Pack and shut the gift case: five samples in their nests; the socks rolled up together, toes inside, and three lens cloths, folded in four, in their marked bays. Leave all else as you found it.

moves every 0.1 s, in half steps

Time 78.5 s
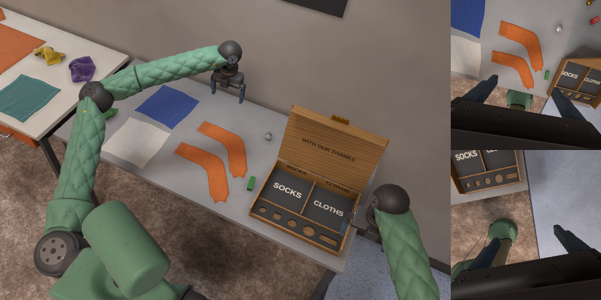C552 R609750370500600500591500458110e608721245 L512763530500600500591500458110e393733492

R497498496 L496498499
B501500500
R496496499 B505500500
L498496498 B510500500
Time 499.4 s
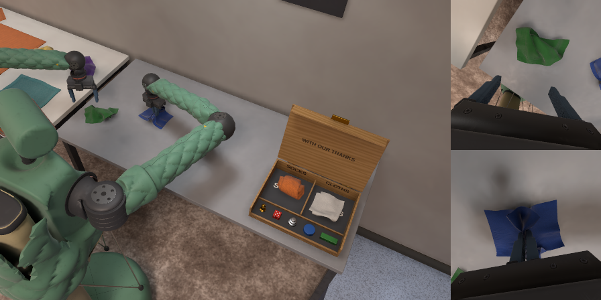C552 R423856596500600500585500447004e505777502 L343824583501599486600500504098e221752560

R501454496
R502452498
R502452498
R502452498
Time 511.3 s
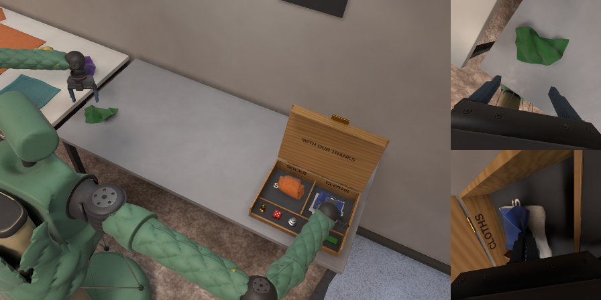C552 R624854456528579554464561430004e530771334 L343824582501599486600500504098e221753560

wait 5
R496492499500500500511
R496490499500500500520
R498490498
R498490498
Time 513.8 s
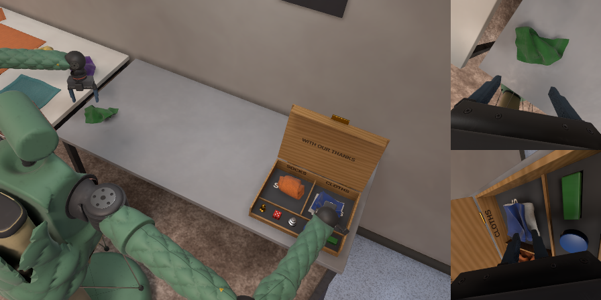C552 R617842444528579554463561430024e521771320 L343824582501599486600500504098e221753560

hold
R498496498
hold
hold
R496496503500504502500
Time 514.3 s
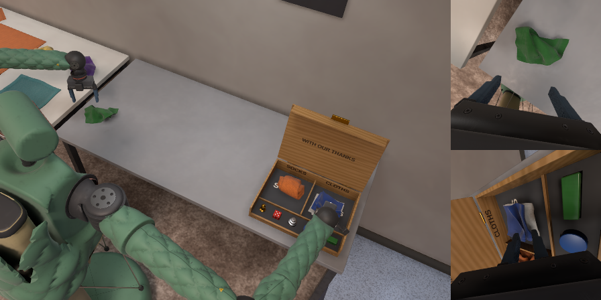C552 R617842444528579554463561430024e521771320 L343824582501599486600500504098e221753560

R497494507503510505500
R499492513504518511500
R499492515503522516500
R498492519504526518500e517504525
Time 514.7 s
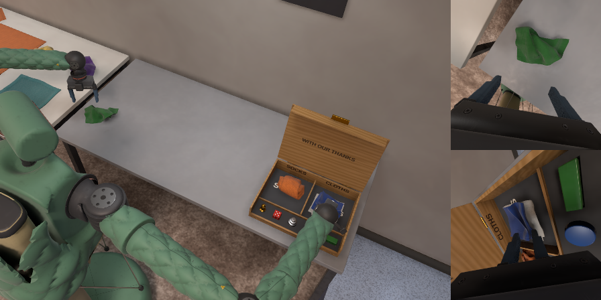C552 R617841446528580553452560436024e522771322 L343824582501599486600500504098e221753560

R498492521506528519500
R500492520506528519500
R500492518504528520500
R498492521504528520500
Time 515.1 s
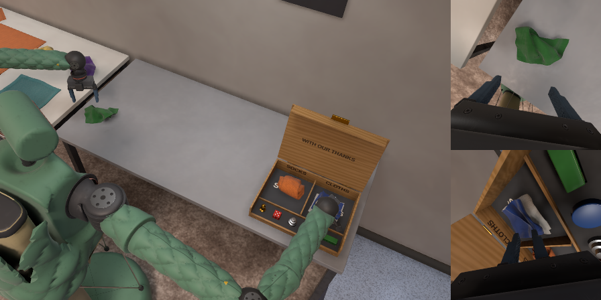C552 R617840451527582550430552452024e525771325 L343824582501599486600500504098e221753560

R498494521506528519500
R498494521506528519500
R498494521506528519500
R499496523506528519500
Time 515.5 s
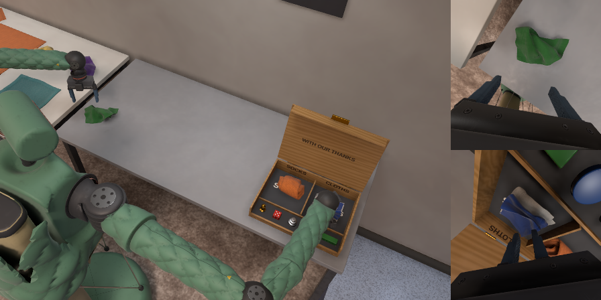C552 R618840455525584548416544467024e528770330 L343824582501599486600500504098e221753560

R500500520504530520500
R500502520504530518500
R499502523503530516500
R501502522503530516500
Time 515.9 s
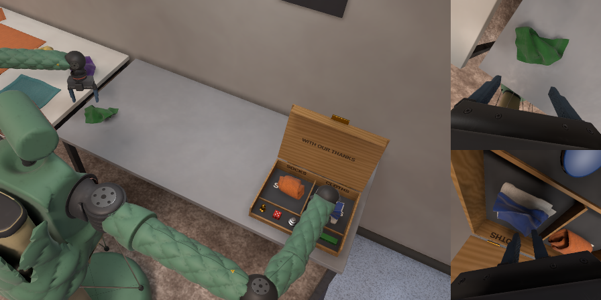C552 R618842460524586545405531491024e531769335 L343824582501599486600500504098e221753560

R501502522503530516500
R501504522503530516500
R501506522504530518500
R501508522504530518500
